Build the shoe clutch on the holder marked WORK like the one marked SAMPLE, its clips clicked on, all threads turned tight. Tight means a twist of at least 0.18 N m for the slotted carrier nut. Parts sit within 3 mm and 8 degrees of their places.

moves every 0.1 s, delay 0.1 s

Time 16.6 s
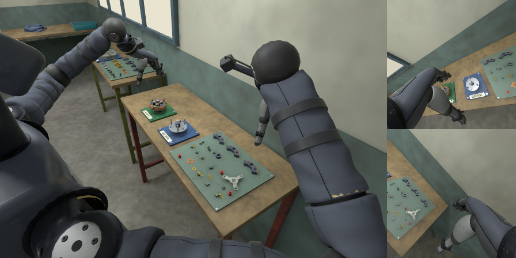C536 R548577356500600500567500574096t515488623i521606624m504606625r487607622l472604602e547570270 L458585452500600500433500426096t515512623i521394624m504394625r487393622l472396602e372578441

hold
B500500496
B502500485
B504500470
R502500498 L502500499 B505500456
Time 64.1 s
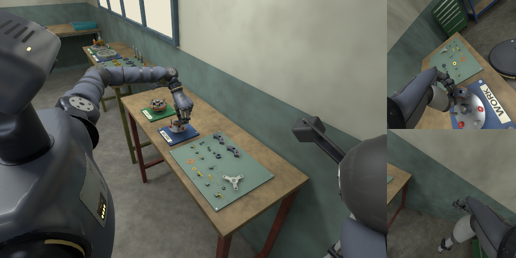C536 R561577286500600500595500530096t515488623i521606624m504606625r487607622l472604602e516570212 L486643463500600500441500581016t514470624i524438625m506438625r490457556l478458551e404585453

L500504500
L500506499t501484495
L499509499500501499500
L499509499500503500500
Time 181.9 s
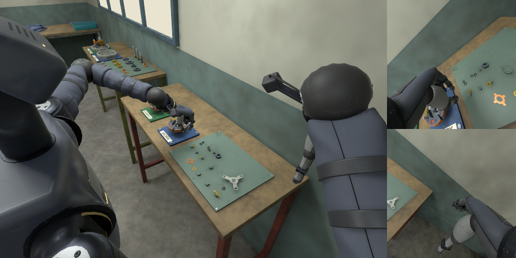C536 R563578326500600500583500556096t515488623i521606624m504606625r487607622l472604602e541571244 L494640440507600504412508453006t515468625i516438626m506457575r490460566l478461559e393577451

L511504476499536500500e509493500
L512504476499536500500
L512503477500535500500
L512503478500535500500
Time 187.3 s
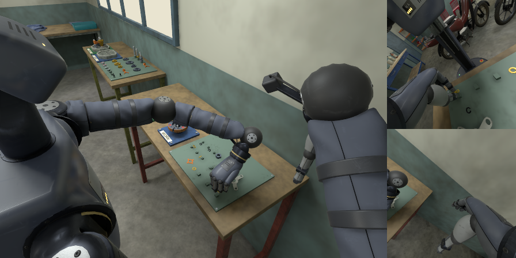C536 R563578326500600500583500556096t515488623i521606624m504606625r487607622l472604602e540571244 L522655373494600495580507560000t515461625i516444626m506457568r490460560l479460554e474595408

Lm500499498r500499498l500499499
hold
hold
L497489505500499500500
L493479512500498500500
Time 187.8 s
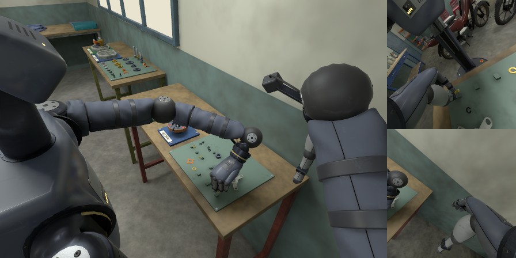C536 R563578326500600500583500556096t515488623i521606624m504606625r487607622l472604602e540571244 L522655373494600495579507560000t515461625i516444626m506456565r490459558l478459552e474595408

L485480528500496500500e483487531
L478487543500495500500e473488540
L474491551500493500500
L473492553500492500500
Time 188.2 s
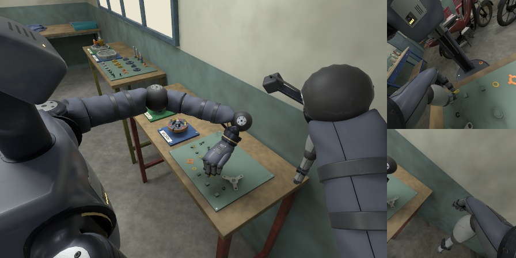C536 R563578326500600500583500556096t515488623i521606624m504606625r487607622l472604602e540571244 L515647387495600495575507565000t515461625i516444626m506456565r490459558l478459552e467590421

L473492554500492500500e464495535
L473492553500492501500e464493530
L473492553500492501500e464493526
L473492553500491500500e465495523
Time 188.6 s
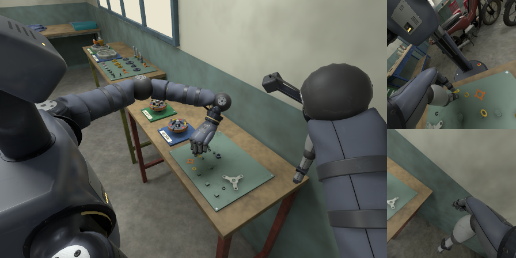C536 R563578326500600500583500556096t515488623i521606624m504606625r487607622l472604602e540571244 L501643413496600495565507575000t515461625i516444626m506456565r490459558l478459552e447587439

L473491554500491500500e467495519
Re500500500 L472492554500491501500e469494516
L472493553500492501500e473494513
L473493553501492500500e475496510
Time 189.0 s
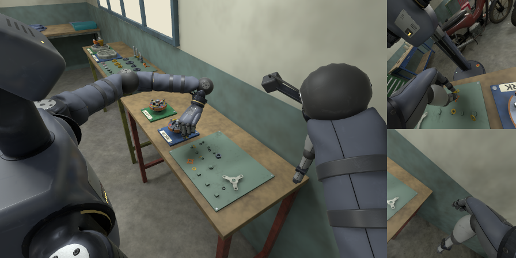C536 R562578326500600500583500556096t515488623i521606624m504606625r487607622l472604602e541572244 L489640437496600494555508583000t515461625i516444626m506456565r490459558l478459552e432585447

L474494553501493500500e479497507
L474499550500494500500e487498505
L478507542500495501500e494503502
L485513532501497501500e497505499
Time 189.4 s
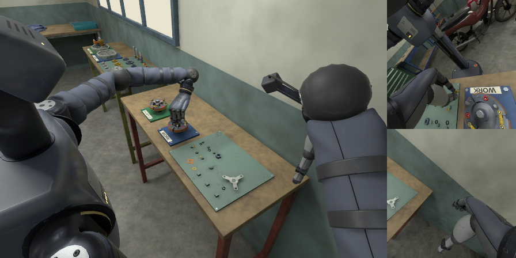C536 R562578326500600500583500556096t515488623i521606624m504606625r487607622l472604602e540571244 L478640458497600493546508588000t515461625i516444626m506456565r490459558l478459552e426584449

L492519517501499500500
L498520505
L500514500
L500506499
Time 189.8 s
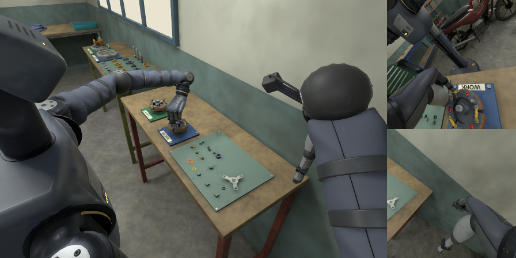C536 R563578326500600500583500556096t515488623i521606624m504606625r487607622l472604602e540571243 L476647462497600493545507589000t515461625i516444626m506456565r490459558l478459552e426588448

hold
L500500500
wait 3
L500500500
L500501501500501500500
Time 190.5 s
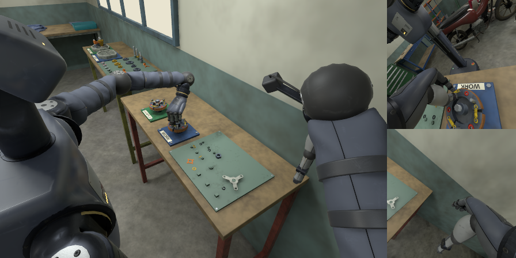C536 R563578326500600500583500556096t515488623i521606624m504606625r487607622l472604602e540571243 L476648462497600494545507589000t515461625i516444626m506456565r490459558l478459552e426588448

L500503501
L500504500
L500504500
hold
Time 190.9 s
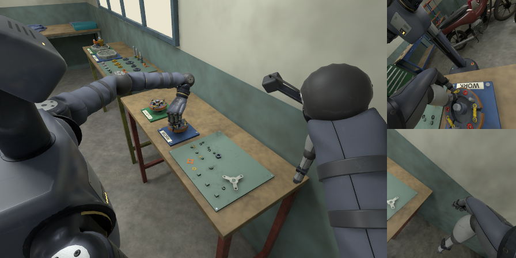C536 R563578326500600500583500556096t515488623i521606624m504606625r487607622l472604602e540571243 L476649463497600494546507589000t515461625i516444626m506456565r490459558l478459552e427588448

L500502499
hold
hold
L501501500
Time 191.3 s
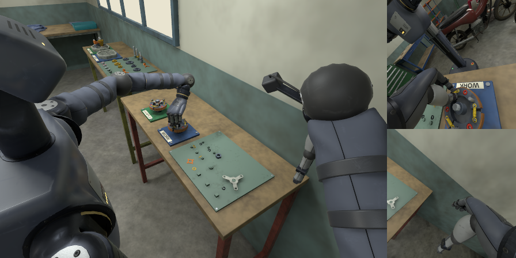C536 R563578326500600500583500556096t515488623i521606624m504606625r487607622l472604602e540571243 L476650462497600494546507589000t515461625i516444626m506456565r490459558l478459552e427589448

hold
L502500499
L501500499
hold
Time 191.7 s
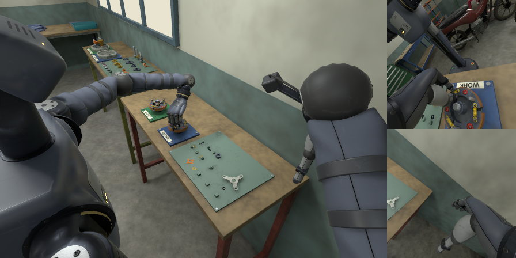C536 R563578326500600500583500556096t515488623i521606624m504606625r487607622l472604602e540571243 L476650462497600494546507589000t515461625i516444626m506456565r490459558l478459552e427589448

L499500501
hold
L498501501
hold
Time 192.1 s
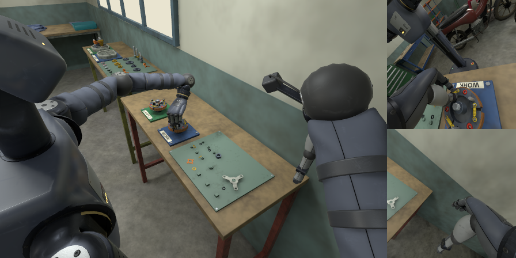C536 R563578326500600500583500556096t515488623i521606624m504606625r487607622l472604602e540571243 L476650463497600494546507589000t515461625i516444626m506456565r490459558l478459552e427589448

L499500500
hold
L500500500
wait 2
Lt501495499i501506499r500499500
Lt499500500i500501500r500500499
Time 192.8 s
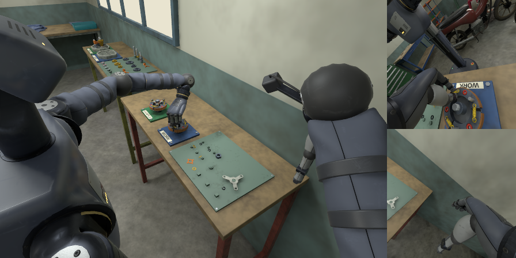C536 R563578326500600500583500556096t515488623i521606624m504606625r487607622l472604602e540571243 L476650462497600494546507589000t515461625i516444626m506456565r490459558l478459552e427589448

Lt500502500i500499500r500501500
Lt500503499i500497499r500501500
Lt500503499i499495499
Lt500505500i499493499m500500502r500500502l500500502
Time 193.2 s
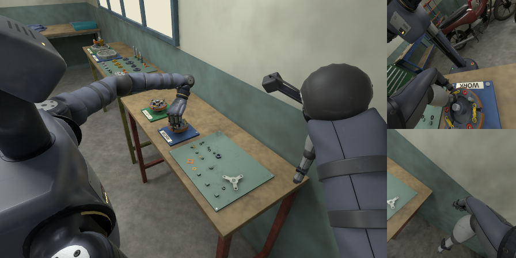C536 R563578326500600500583500556096t515488623i521606624m504606625r487607622l472604602e540571243 L476650462497600494546507589000t515464625i516443627m506456565r490459558l478459552e427589448

Lt500504500i499495499m500502504r500502503l500500503
L500500500t501502500i500499500m500501504r500500505l500501503
Lm500500502r500500504l500500503
Lm500500502r500500503l500500502
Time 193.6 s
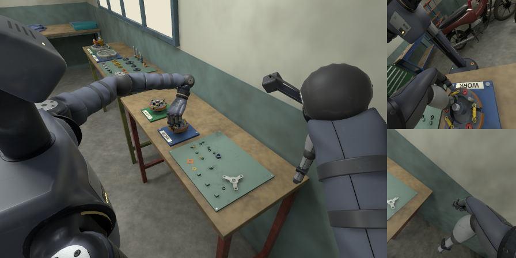C536 R563578326500600500583500556096t515488623i521606624m504606625r487607622l472604602e540571243 L476650462497600494546507589004t515467625i515438626m506457569r491460561l478460555e427589448

L500499500t500501500m500500502r500500502l500500502
L500497500m500500502r500500502
L500492500m500500502r500500502l501502503
L500486500502500499500m500500502
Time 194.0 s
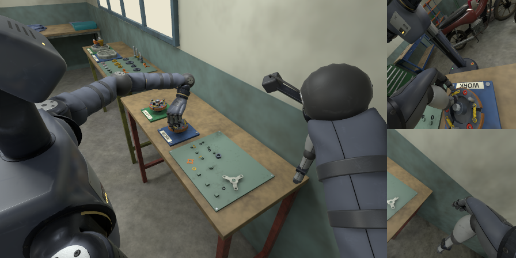C536 R563578326500600500583500556096t515488623i521606624m504606625r487607622l472604602e540571243 L476649463497600494546507589004t515467625i516439626m506457571r491460564l478460558e427589448

L500481500504499498500m500500502l500500501
L499479499504499498500t500499500m500500502l500500501
L499484499503500498500l500499500e491488503
L500492500502500499500l501500500
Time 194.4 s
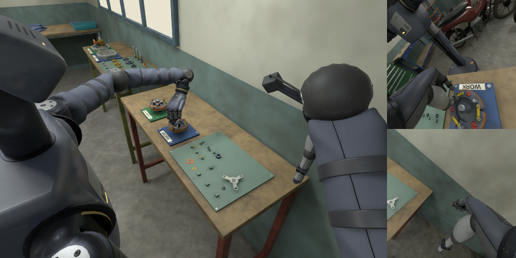C536 R563578326500600500583500556096t515488623i521606624m504606625r487607622l472604602e540571243 L476642463499600498545502589004t515467625i516439626m507457573r491460565l478461559e423585449

hold
hold
hold
Lt500502500i500498500
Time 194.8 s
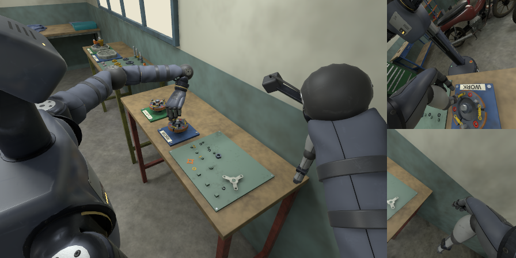C536 R563578326500600500583500556096t515488623i521606624m504606625r487607622l472604602e540571243 L476640463500600500545500589004t515467625i516439626m507457574r491460565l479461560e422583450

Lt499511502i499487502
Lt499527502i498471502
Lt500538500i500462499
Lt501535497i501468496
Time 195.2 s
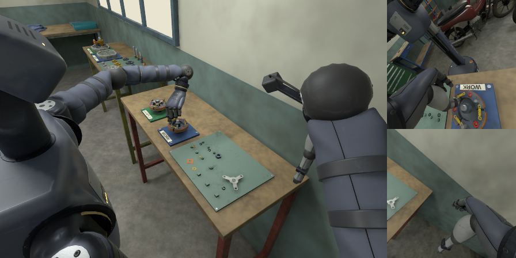C536 R563578326500600500583500556096t515488623i521606624m504606625r487607622l472604602e540571243 L476640463500600500545500589040t514490627i514412628m507457574r491460565l479461560e422583450

hold
hold
Li500497499
hold
